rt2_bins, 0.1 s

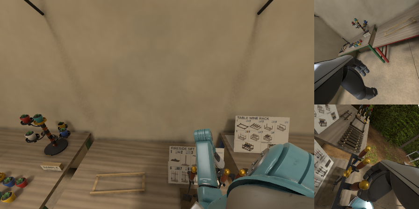R 193 -503 1078, 18 7 -98, -92 -35 -19, 35, tips 15 22 124, 21 72 126, 4 71 125. L 95 420 983, 0 0 -100, -100 0 0, 49, tips 15 -15 124, 21 -79 126, 4 -79 125. Base. Head -41 33. Camera 80 -58 1706, 64 -55 -54, -65 -76 0

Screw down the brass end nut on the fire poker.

0 128 128 131 128 128 164 161 128 128 128 128 128 128 128 128 128 128 128 128 128 128 128 124 128 128 128 128 128 128 128 128 128 128 128 128 128 128
